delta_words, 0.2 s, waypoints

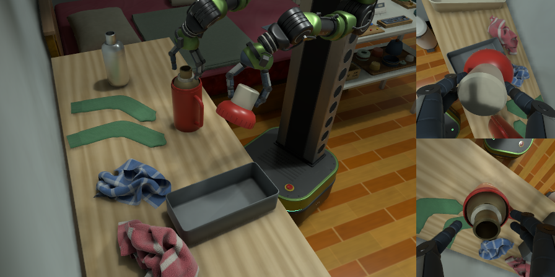R -76 712 1149, -5 100 -7, 85 1 -53, 85, tips 0 -51 146, 12 51 147, -12 51 147. L 104 622 861, -29 86 -42, -96 -27 9, 57, tips 0 37 144, 12 -38 147, -12 -37 146. Base. Camera 959, 0 67 74, 100 0 0

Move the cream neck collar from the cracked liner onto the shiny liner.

R left 2 down 14 near 3 tipaway 3 tipright 3 close 20t500511500i500489500m500489500 L right 0 close 15t500462487i500534490m500533490 B500500500
